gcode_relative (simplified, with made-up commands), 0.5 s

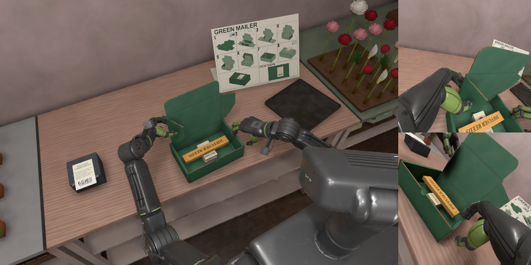R 502 -137 902, 28 11 -95, 86 41 30, 50, tips 15 14 124, 24 79 125, 6 80 125, -9 40 66, -21 39 60. L 620 99 993, -4 -82 -57, -100 5 1, 31, tips 14 -25 124, 24 -70 125, 6 -71 125, -10 -40 64, -21 -39 58. Base. Camera -9 271 1806, 55 -24 -80, -47 -88 -6

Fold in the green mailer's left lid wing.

T1 G91 G1 X0.0 Y0.0 Z0.0 A0.0 B0.0 C0.0 S52.5
T2 G91 G1 X1.6 Y-4.6 Z0.0 A0.1 B0.0 C2.8 S20.3
T2 M100 (thumb) -0.1 -2.4 -0.5
T2 M100 (index) -0.2 2.0 0.2
T2 M100 (middle) 0.0 1.5 -0.4
T2 M100 (ring) 0.1 -0.9 -2.9
T2 M100 (little) -0.7 -0.9 -2.7
